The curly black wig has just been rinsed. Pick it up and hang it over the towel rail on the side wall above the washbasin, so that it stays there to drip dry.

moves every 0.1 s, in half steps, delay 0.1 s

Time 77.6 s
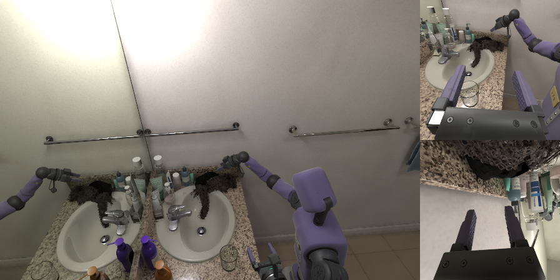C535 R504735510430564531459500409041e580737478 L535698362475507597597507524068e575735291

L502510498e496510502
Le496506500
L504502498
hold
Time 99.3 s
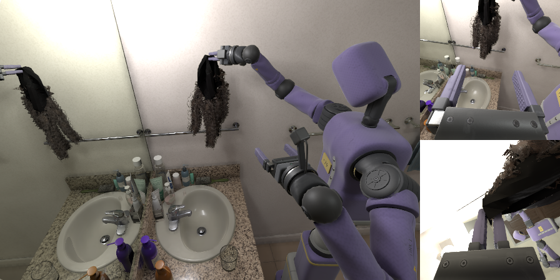C535 R497567495418514556490592463009e576599476 L535589362475507597597507524068e579625292

R510466532534496496500
R508468538530496497500
R506476546526498497500
R504484548520498499500
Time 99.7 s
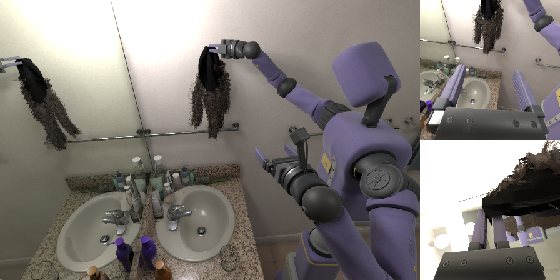C535 R498560503417503556494599485009e578598477 L535589362475507597597507524068e579625292

R502492550516498499500
R500496550512500499500
R500496550510500500500
R500496546510500498500
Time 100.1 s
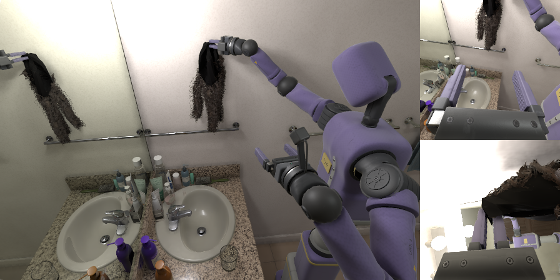C535 R498559516416499555496600496009e578597477 L535589362475507597597507524068e579625292

R502496538510502500500
R503496528508502500500
R505498514
hold
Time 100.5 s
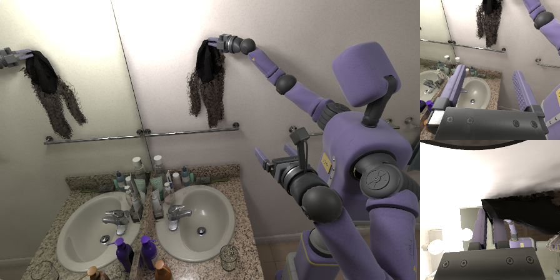C535 R497559524417497555497600502009e576594475 L535589362475507597597507524068e579625292

hold
hold
hold
hold
